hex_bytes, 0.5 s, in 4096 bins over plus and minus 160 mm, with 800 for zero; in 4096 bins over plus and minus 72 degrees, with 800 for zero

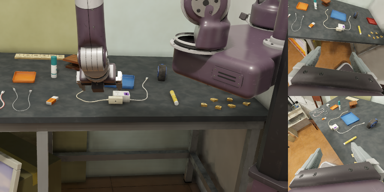R 311 390 1373, -79 59 18, 27 7 96, 94. L -89 429 1089, 4 62 78, 100 -9 1, 94. Base. Camera 630, 3 38 92, 100 -9 0

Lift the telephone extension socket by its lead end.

80581781B8017FD8020008087F28147FF7FD7FE000E3F69E800
